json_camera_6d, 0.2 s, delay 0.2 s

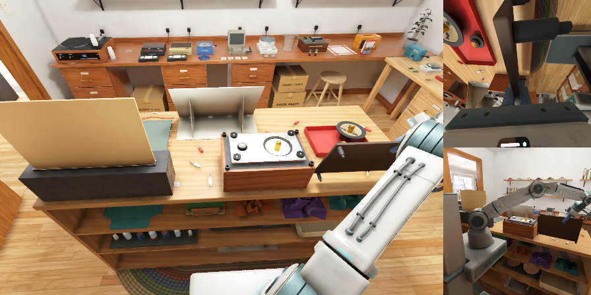R 582 -1 721, -50 49 71, 5 84 -54, 9. Base. Head -3 45. Camera 735, 0 -71 -71
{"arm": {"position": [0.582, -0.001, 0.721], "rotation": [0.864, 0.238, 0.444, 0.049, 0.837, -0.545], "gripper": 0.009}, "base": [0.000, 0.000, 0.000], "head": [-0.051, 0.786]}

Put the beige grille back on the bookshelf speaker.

{"arm": {"position": [0.575, -0.072, 0.652], "rotation": [0.861, 0.227, 0.455, 0.048, 0.855, -0.516], "gripper": 0.000}, "base": [0.000, 0.000, 0.000], "head": [-0.051, 0.786]}
